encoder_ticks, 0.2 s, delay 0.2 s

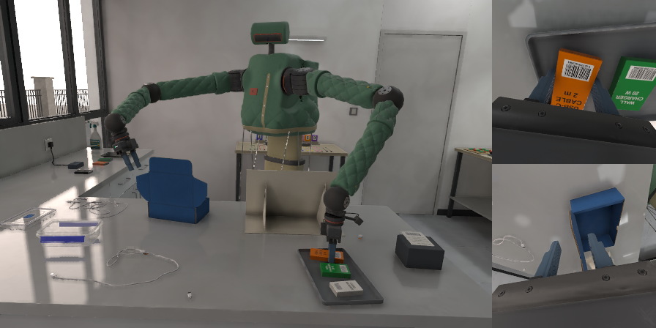R joints 81 30 -97 72 110 -71 -79, 904 -105 238, -19 36 -91, -91 -42 2, 46. L joints 71 72 -113 79 92 -49 -54, 643 741 20, 0 0 -100, 88 47 0, 57. Torso joints 907. Base. Camera 1652 1192 590, -74 -63 -23, -65 76 2
2969,2394,943,2867,3303,1239,1149,46,2861,2871,766,2948,3091,1493,1428,57,907,0,0,2048

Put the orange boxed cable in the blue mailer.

2969,2395,943,2867,3303,1239,1148,46,2910,2900,796,3034,3042,1416,1549,53,907,0,0,2048
